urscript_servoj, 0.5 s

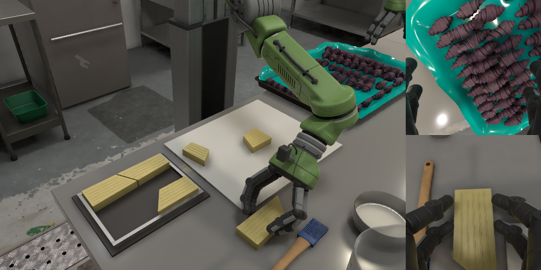R joints 14 34 16 25 108 82 -22, 597 -510 35, 0 -72 -69, -100 0 0, 43, tips 18 -30 146, 18 29 146, -18 33 147, -18 -33 147. L joints 23 -16 57 76 116 156 150, 443 338 137, 4 -3 -100, -52 -86 0, 126, tips 18 74 147, 18 -74 147, -18 -74 147, -18 74 147. Torso joints 809. Base. Camera 827 -881 546, -59 54 -60, 67 74 1
servoj([0.2505, 0.5928, 0.2772, 0.4369, 1.8893, 1.4278, -0.3810]) # right
rq_move(168) # right
set_thumb([0.018, -0.030, 0.146]) # right
set_index([0.018, 0.029, 0.146]) # right
set_middle([-0.018, 0.033, 0.147]) # right
set_ring([-0.018, -0.033, 0.147]) # right
servoj([0.4008, -0.2766, 0.9947, 1.3308, 2.0227, 2.7202, 2.6229]) # left
rq_move(0) # left
set_thumb([0.018, 0.074, 0.147]) # left
set_index([0.018, -0.074, 0.147]) # left
set_middle([-0.018, -0.074, 0.147]) # left
set_ring([-0.018, 0.074, 0.147]) # left
set_torso([0.809])
set_base([0.000, 0.000, 0.0000])

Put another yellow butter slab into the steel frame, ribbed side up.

servoj([0.2936, 0.3727, 0.5444, 0.5830, 1.8868, 1.5632, -0.6058]) # right
rq_move(165) # right
set_thumb([0.018, -0.029, 0.146]) # right
set_index([0.018, 0.030, 0.147]) # right
set_middle([-0.018, 0.026, 0.146]) # right
set_ring([-0.018, -0.027, 0.147]) # right
servoj([0.4007, -0.2790, 0.9965, 1.3322, 2.0219, 2.7210, 2.6222]) # left
set_base([0.000, 0.000, 0.0001])
